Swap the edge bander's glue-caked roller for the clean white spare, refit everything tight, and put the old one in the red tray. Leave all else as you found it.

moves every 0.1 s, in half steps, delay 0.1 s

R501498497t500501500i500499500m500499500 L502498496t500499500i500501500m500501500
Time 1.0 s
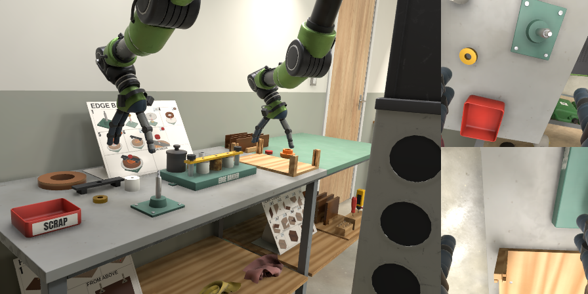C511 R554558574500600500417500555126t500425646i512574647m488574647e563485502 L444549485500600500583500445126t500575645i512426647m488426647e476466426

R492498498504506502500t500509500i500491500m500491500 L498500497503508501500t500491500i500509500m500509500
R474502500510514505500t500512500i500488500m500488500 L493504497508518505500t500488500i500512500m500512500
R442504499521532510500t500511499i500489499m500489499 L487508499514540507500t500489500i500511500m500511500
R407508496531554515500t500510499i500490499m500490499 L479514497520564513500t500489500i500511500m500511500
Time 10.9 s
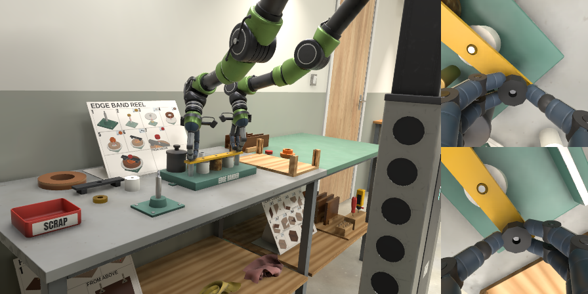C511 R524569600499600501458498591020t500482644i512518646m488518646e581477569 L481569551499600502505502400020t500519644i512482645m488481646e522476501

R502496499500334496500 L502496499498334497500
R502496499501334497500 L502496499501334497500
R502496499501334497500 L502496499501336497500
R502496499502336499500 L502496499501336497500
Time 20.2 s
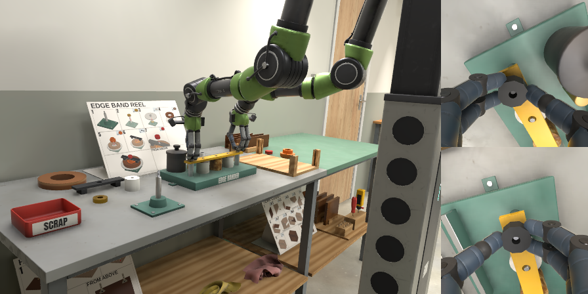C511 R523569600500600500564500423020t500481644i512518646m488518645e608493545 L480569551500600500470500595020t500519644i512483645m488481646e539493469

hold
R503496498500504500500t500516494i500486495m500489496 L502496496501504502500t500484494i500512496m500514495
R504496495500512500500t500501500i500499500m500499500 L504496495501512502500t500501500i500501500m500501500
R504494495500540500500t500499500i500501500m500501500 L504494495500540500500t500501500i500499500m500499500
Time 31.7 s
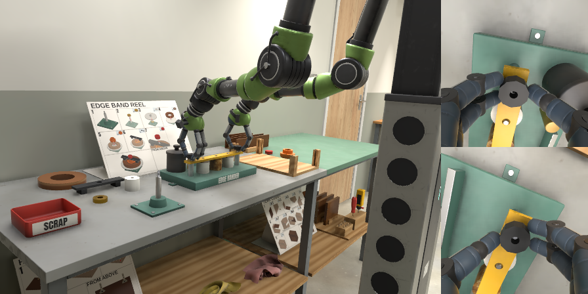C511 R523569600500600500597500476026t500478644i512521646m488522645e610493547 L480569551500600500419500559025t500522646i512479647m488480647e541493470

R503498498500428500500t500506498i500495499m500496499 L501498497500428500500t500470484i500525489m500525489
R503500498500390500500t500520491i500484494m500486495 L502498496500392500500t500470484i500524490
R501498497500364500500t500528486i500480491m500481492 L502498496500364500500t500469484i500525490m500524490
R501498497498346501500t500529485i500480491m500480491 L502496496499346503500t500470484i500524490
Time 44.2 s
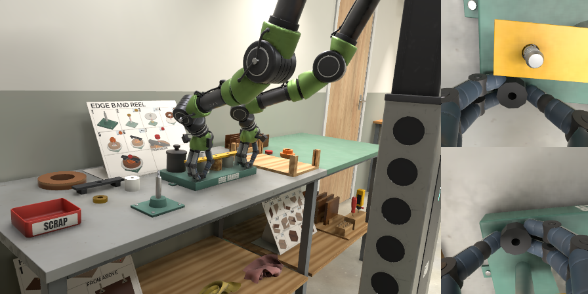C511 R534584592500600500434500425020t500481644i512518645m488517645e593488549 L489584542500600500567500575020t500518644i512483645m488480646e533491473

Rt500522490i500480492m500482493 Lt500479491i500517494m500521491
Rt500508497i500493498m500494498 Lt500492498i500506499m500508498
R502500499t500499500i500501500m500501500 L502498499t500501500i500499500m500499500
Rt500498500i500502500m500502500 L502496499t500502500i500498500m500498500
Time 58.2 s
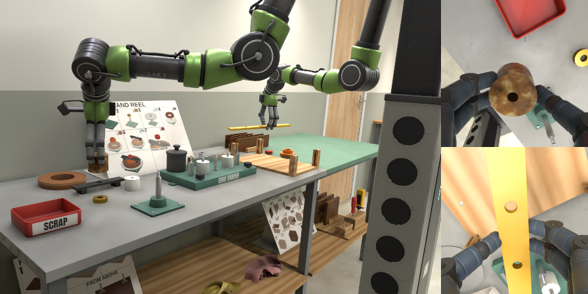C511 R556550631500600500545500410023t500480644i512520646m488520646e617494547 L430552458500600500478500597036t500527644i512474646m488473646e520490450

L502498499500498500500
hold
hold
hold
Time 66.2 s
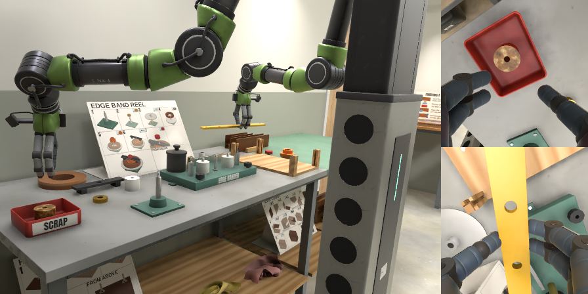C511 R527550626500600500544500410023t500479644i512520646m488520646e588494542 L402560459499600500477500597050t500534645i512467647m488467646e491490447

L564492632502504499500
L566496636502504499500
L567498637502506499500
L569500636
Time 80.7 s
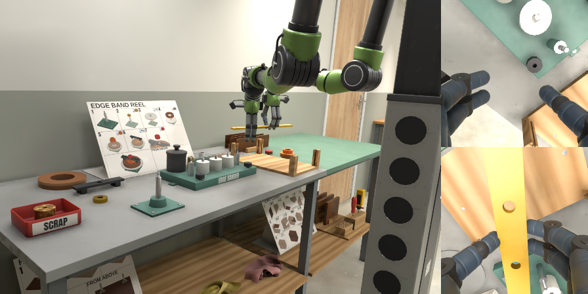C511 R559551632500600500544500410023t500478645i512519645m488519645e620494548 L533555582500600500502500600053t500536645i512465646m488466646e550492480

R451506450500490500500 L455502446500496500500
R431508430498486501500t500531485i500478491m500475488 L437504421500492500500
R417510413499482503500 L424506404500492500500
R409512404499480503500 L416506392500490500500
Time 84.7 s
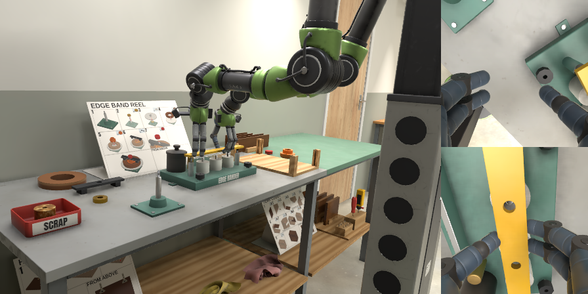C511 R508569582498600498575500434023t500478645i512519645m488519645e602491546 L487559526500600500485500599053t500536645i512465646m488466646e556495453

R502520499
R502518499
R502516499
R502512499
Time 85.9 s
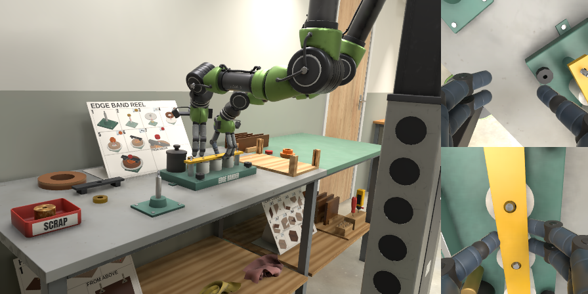C511 R508574582498600498575500434025t500478645i512520646m488520646e600491546 L487559526500600500485500599047t500532645i512468646m488469646e556495453

R502492499t500497500i500502500m500502500 Lt500486497i500511498m500511498
R503486501502502499500t500496500i500503500m500503500 Lt500505502i500497501m500497501
R504468500503504498500t500493500i500507500m500507500
R507452500505508497500t500495501i500507501m500507501 Lt500509502
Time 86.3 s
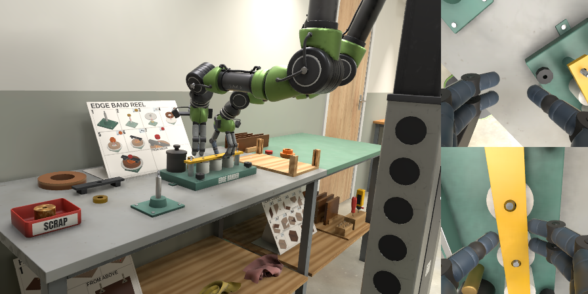C511 R508573582498600498575500434033t500473645i512523646m488523646e601491546 L487559526500600500485500599034t500525644i512474646m488474645e556495453

R518444505503528498500
R534448512501554497500 L503498501500502500500
R554464520501588497500 L503502508500512500500
R570480527501614497500i500501500m500501500 L506504520500530500500
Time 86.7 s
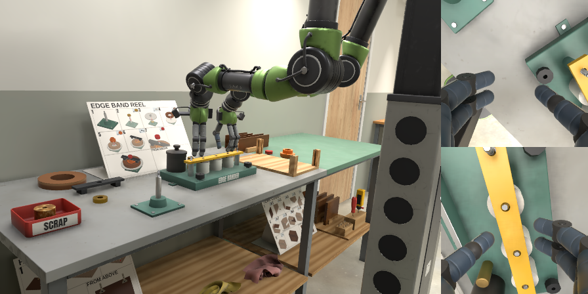C511 R511565583500600499562500422043t500469646i512529647m488529647e603492545 L487559526500600500486500599043t500531646i512471646m488470646e556495453

R577490531502632499500 L508510538500560500500
R581496533502640499500 L510514556500586500500
R582498535502642499500 L512520566500604500500
R579502534502638499500 L512524571502608499500
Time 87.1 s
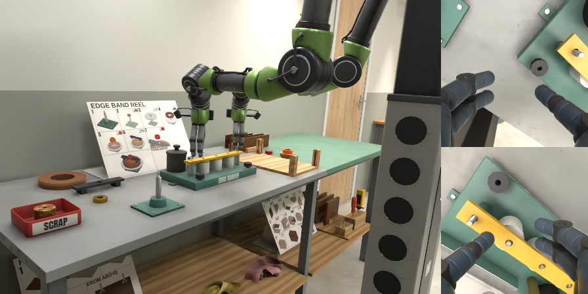C511 R523564587499600499498499400043t500469646i512530647m488530647e604492545 L488561532499600500518500598043t500531646i512471646m488470646e552495457

R569512529503616498500 L512532559501592497500
R555526522502590496500 L509540544501568497500
R536542512501558497500 L506550525502540499500
R520552506 L505552511502520499500
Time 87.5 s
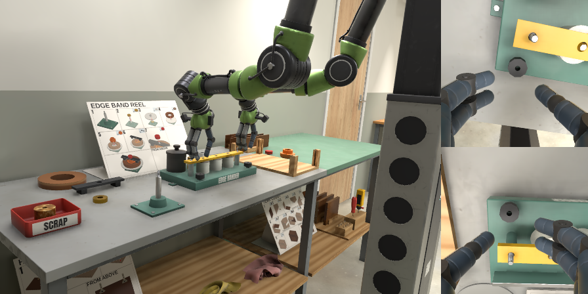C511 R533566592499600500441500419043t500469646i512530647m488530647e602491547 L489567541500600499562500579043t500531646i512471646m488470646e541493468

R510548501 L504546502
R506538498 L502536499
R502522499 L502520499
R502510499
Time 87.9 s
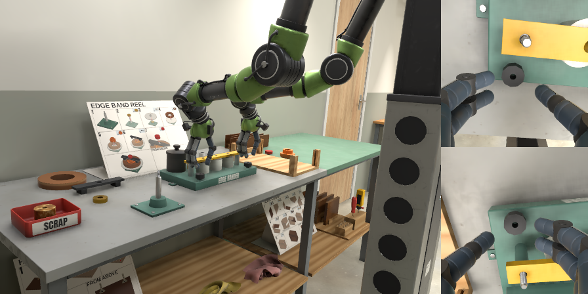C511 R535574592500600500434500425043t500469646i512530647m488530647e599490549 L490574542501600500566500575043t500531646i512471646m488470646e538492471

hold
hold
hold
R502506499 L502506499
R500514500 L502514499
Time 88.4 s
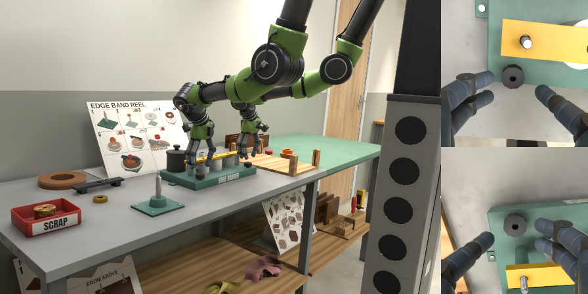C511 R535575592500600500434500425043t500469646i512530647m488530647e599490549 L490575542500600500566500575043t500531646i512471646m488470646e538492471

R501526502 L502526499
R501536502 L500536500
R503538501 L502538499
R502536499 L502536499
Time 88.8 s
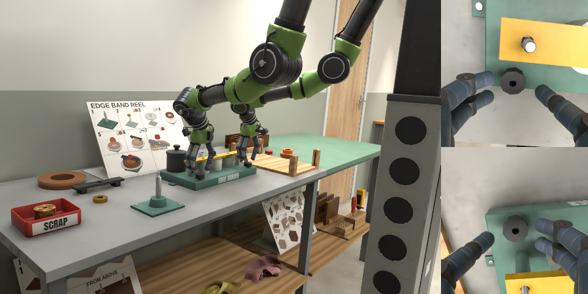C511 R534579593500600500434500425043t500469646i512530647m488530647e597489550 L490579542501600500566500575043t500531646i512471646m488470646e537492472

R502526499 L502526499
R502518499 L502518499
hold
hold
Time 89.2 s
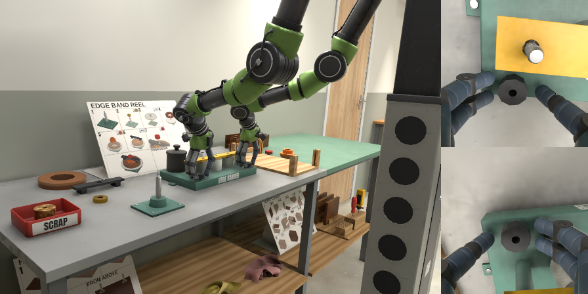C511 R534584593500600500434500425043t500469646i512530647m488530647e595488551 L490583542500600500566500575043t500531646i512471646m488470646e535491474

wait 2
Rt500505500i500496500m500496500 Lt500496500i500504500m500503500
Rt500513500i500488500m500488500 Lt500488500i500512500m500511500
Rt500513500i500488500m500488500 Lt500488500
Rt500504499i500497500m500497500 Lt500493500i500510500m500511500
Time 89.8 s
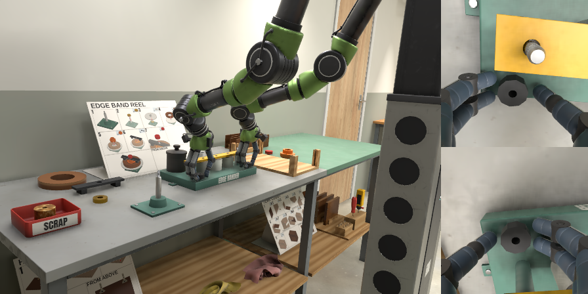C511 R534584593500600500434500425034t500474646i512525647m488525647e594488551 L490584542500600500566500575035t500527646i512475647m488474646e535491474

R502492499t500514494i500490496m500490496 L502494499t500492497i500506498m500505498
R502484499t500526487i500480492m500481492 L502484499t500480491i500514494m500513495
R502464499t500532483i500474489m500474489 L502464499t500469483i500522490m500522490
R502442499t500529484i500474489 L502444499t500469483i500524489m500524490
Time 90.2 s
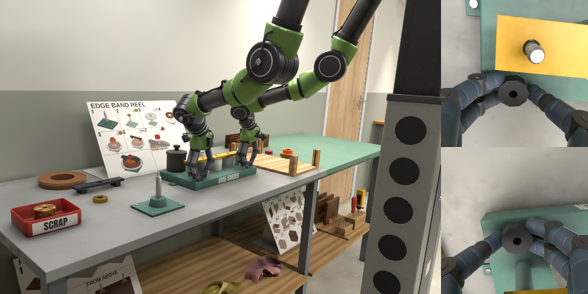C511 R534583593500600500434500425021t500482644i512520646m488520646e595488551 L490583542500600500566500575022t500519645i512481646m488480646e535491474

R502420499500494500500 L500420500500496500500i500526488m500525489
R498408501500486500500t500528485i500473488 L499408503500488500500t500472485m500526489
R493418504500464500500m500474489 L492416510500466500500
R485436510500438500500 L485434517498442501500
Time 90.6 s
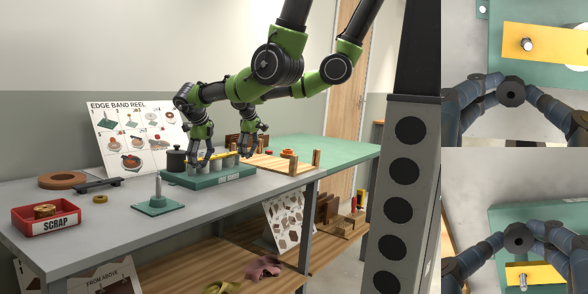C511 R534573593500600500436500423019t500483643i512520646m488520646e600490549 L489573542500600500564500576020t500517643i512481646m488480646e538493471

R479460516500412500500 L477458527498416501500
R473476520502392499500 L471474533500396500500
R471486521502382499500 L467484538500386500500
R471490521503378501500 L467488538503388501500
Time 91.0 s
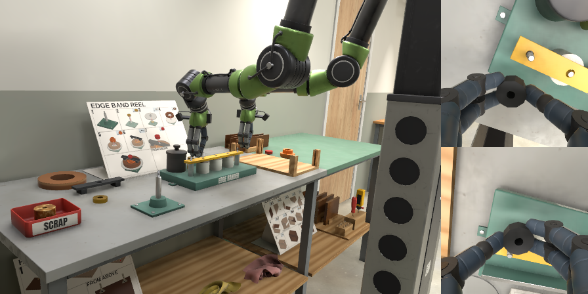C511 R531565595500600499471499404019t500483643i512520646m488520646e605492547 L486564545500600499531501595020t500517643i512481646m488480646e541493469

R471492521501378502500 L474494533503404501500
R472494523501382502500 L481500526504426502500
R475498521502400503500 L489504516502454503500
R482502516502424503500 L495506508501476502500
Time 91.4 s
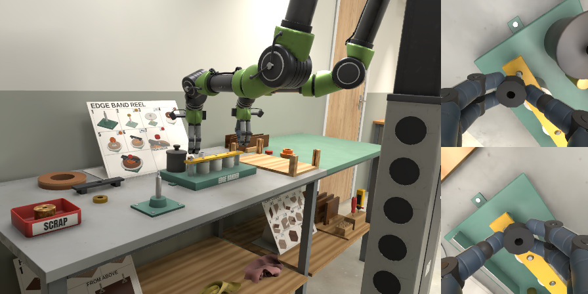C511 R526563598501600499536499407019t500483643i512520646m488520646e609493546 L481563551501600500477501597020t500517643i512481646m488480646e542493470

R489504509502452503500
R495506503
hold
Rt500527486
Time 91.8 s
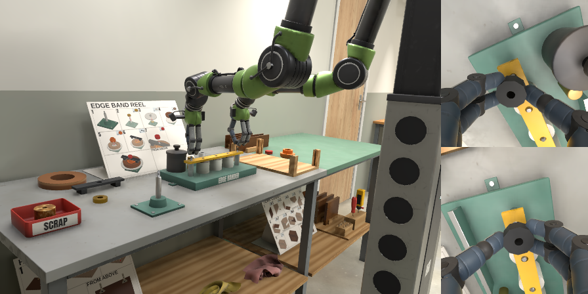C511 R523564600500600500565500424019t500483643i512520646m488520646e610493547 L481564552500600500467500594020t500517643i512481646m488480646e542493470

R502500499 Lt500472486m500526488
hold
hold
R502500499 L502500499
R500502500 L502502499
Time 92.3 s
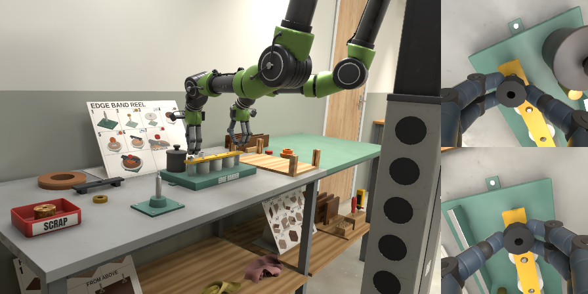C511 R523565600500600500566500425019t500483643i512520646m488520646e610493547 L481564552500600500467500594020t500517643i512481646m488480646e542493470

R500506500 L502506499
R500510500 L501510497
R499514498 L501512497
R501514497 L500514500
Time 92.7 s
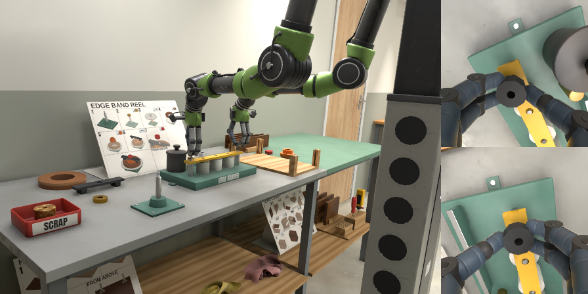C511 R523566600500600500566500425019t500483643i512520646m488520646e610493547 L481566552500600500467500594020t500517643i512481646m488480646e542493470

R502516499 L500514500
R502516499 L500514500
R502514499 L502512499
R500510500 L502510499t500473487i500527487
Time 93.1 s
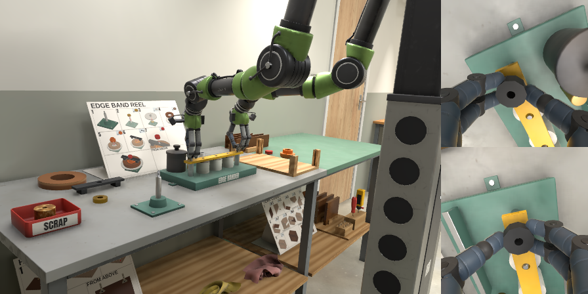C511 R523569600500600500566500425019t500483643i512520646m488520646e609493547 L480568552500600500467500594020t500517643i512481646m488480646e541493471

hold
L502502499
Lt500471486i500525489m500525489
hold
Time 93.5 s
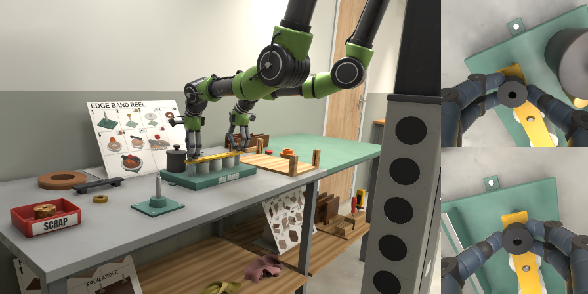C511 R523569600500600500566500425019t500483644i512520645m488519645e609493548 L480569552500600500467500594020t500518644i512482645m488481645e541493471

hold
R503500498500518500500 L501500497501520502500
R504498495500538500500 L502500496501538502500
R504498495501556502500 L502500496501556502500
R504500495501570502500 L501500494500568500500
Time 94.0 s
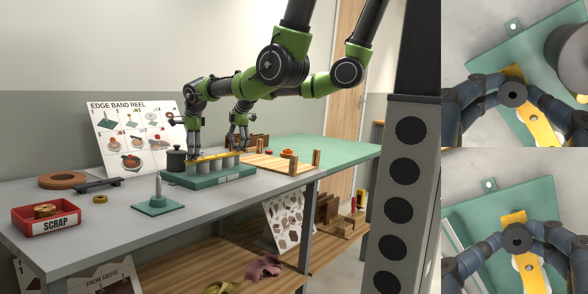C511 R523569600501600499557499418020t500482644i512519645m488518645e608493548 L481569552500600500477500597020t500518644i512482645m488481645e540493471

R504500495500596500500 L501500494500596500500
R504500495502624499500 L501500494500626500500
R504500495502646499500 L502500496502648499500
R504500495503658498500 L502500496502658499500
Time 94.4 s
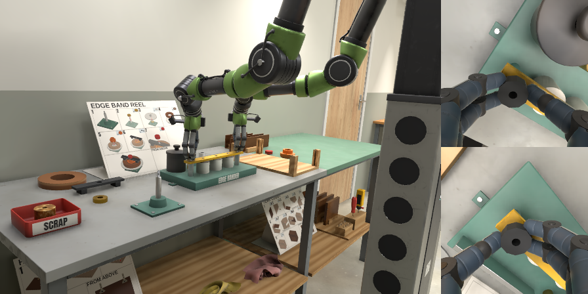C511 R523569600500600498509498400019t500481644i512518645m488518645e603491549 L481569552499600499529502596020t500519644i512482645m488482645e536491474

R504500495503662498500 L501500494501662497500
R504500495502664496500 L500500496501664497500
R504500495501664497500 L500500496500664496500
R503500493501664497500 L500500496500664496500
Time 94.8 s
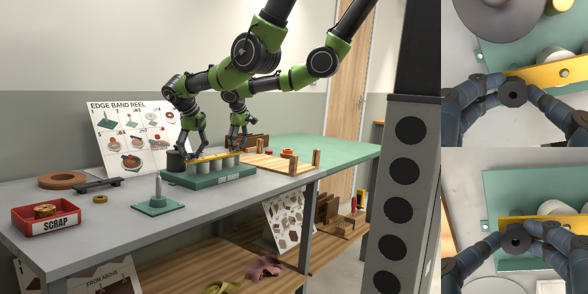C511 R524569600498600500429498429019t500481644i512518645m488517645e589485554 L481569551498600500592502539020t500519644i512483645m488482645e525485485

R503498493500664496500 L500500496498664497500
R501498494498664497500 L500500496498664497500
R501498494498664497500 L500500496497664499500
R501498494496664498500 L500500496497664499500
